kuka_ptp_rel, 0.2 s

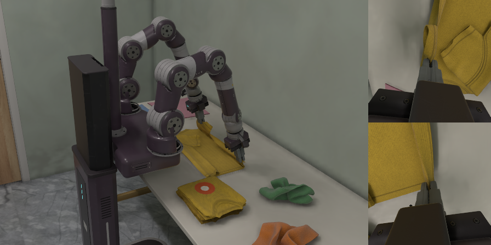R joints -7 9 58 92 -28 3 -57, 438 -152 827, 30 1 -95, 95 1 30, 6. L joints -6 8 41 108 -19 6 -64, 427 157 879, 29 0 -96, -96 -1 -29, 4. Torso joints 673. Base. Camera -482 -1272 1648, 45 79 -42, 87 -48 3

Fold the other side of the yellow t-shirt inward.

R: PTP_REL {A1 -0.35, A2 -11.05, A3 15.50, A4 -7.20, A5 -4.67, A6 0.18, A7 4.93}
R: GRIP(7.4)
L: PTP_REL {A1 -1.11, A2 -16.04, A3 20.66, A4 -6.33, A5 -12.02, A6 -0.34, A7 12.90}
L: GRIP(2.0)
